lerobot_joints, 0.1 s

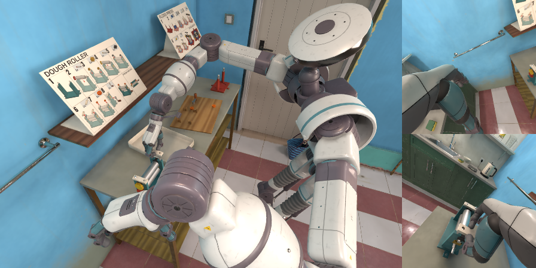R joints 120 33 -111 96 99 -34 -5, 749 32 992, 1 4 -100, 45 89 4, 7, tips 25 38 133, 27 74 136, 9 55 79. L joints 75 67 -10 99 69 -100 13, 657 565 1294, 0 0 -100, -100 0 0, 119, tips 21 14 152, 30 -130 154, 6 -130 154. Torso joints 486. Base. Camera 516 785 1796, 1 -75 -67, -100 -1 0
{"right_j1.pos": 120.0, "right_j2.pos": 32.7, "right_j3.pos": -111.0, "right_j4.pos": 95.6, "right_j5.pos": 98.6, "right_j6.pos": -33.6, "right_j7.pos": -4.6, "right_grip.pos": 6, "right_thumb_x.pos": 24.7, "right_thumb_y.pos": 37.7, "right_thumb_z.pos": 133.4, "right_index_x.pos": 27.2, "right_index_y.pos": 74.2, "right_index_z.pos": 135.6, "right_middle_x.pos": 8.8, "right_middle_y.pos": 55.4, "right_middle_z.pos": 78.7, "left_j1.pos": 75.3, "left_j2.pos": 67.1, "left_j3.pos": -10.4, "left_j4.pos": 99.3, "left_j5.pos": 69.1, "left_j6.pos": -100.0, "left_j7.pos": 12.8, "left_grip.pos": 100, "left_thumb_x.pos": 21.4, "left_thumb_y.pos": 13.5, "left_thumb_z.pos": 151.9, "left_index_x.pos": 29.9, "left_index_y.pos": -129.6, "left_index_z.pos": 153.6, "left_middle_x.pos": 5.8, "left_middle_y.pos": -130.1, "left_middle_z.pos": 154.5, "t1.pos": 486.2, "forward.pos": 0.0, "left.pos": 0.0, "turn_left.pos": 0.0}

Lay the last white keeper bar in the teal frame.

{"right_j1.pos": 119.0, "right_j2.pos": 31.7, "right_j3.pos": -110.9, "right_j4.pos": 94.4, "right_j5.pos": 99.8, "right_j6.pos": -33.2, "right_j7.pos": -7.5, "right_grip.pos": 0, "right_thumb_x.pos": 25.9, "right_thumb_y.pos": 45.8, "right_thumb_z.pos": 130.9, "right_index_x.pos": 28.6, "right_index_y.pos": 65.5, "right_index_z.pos": 131.5, "right_middle_x.pos": 8.8, "right_middle_y.pos": 55.4, "right_middle_z.pos": 78.6, "left_j1.pos": 74.9, "left_j2.pos": 67.2, "left_j3.pos": -10.3, "left_j4.pos": 99.4, "left_j5.pos": 69.2, "left_j6.pos": -99.8, "left_j7.pos": 12.9, "left_grip.pos": 100, "left_thumb_x.pos": 21.4, "left_thumb_y.pos": 13.5, "left_thumb_z.pos": 151.9, "left_index_x.pos": 29.9, "left_index_y.pos": -129.6, "left_index_z.pos": 153.6, "left_middle_x.pos": 5.8, "left_middle_y.pos": -130.1, "left_middle_z.pos": 154.5, "t1.pos": 487.3, "forward.pos": 0.0, "left.pos": -0.2, "turn_left.pos": 0.0}
